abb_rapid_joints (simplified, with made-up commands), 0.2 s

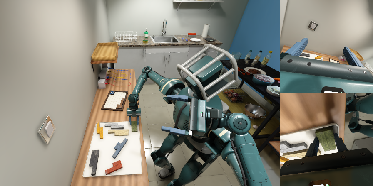R joints 65 89 -85 133 -96 59 153, 314 -286 27, 11 29 -95, -93 36 0, 47. L joints 96 58 -29 132 -96 68 67, 353 131 537, 75 -66 -7, -59 -71 39, 110. Torso joints 376. Base. Camera 589 404 880, -34 -72 -60, -91 42 1
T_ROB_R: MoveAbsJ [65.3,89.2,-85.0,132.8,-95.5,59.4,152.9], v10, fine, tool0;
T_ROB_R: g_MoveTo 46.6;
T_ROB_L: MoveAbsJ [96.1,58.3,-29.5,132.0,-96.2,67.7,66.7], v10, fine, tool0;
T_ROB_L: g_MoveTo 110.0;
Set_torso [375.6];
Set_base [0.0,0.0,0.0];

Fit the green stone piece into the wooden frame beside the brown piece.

T_ROB_R: MoveAbsJ [66.3,89.9,-83.7,133.4,-93.9,61.0,152.7], v50, fine, tool0;
T_ROB_R: g_MoveTo 38.2;
T_ROB_L: MoveAbsJ [96.1,58.4,-29.4,132.0,-96.2,67.7,66.7], v10, fine, tool0;
Set_base [-0.1,-0.1,0.0];
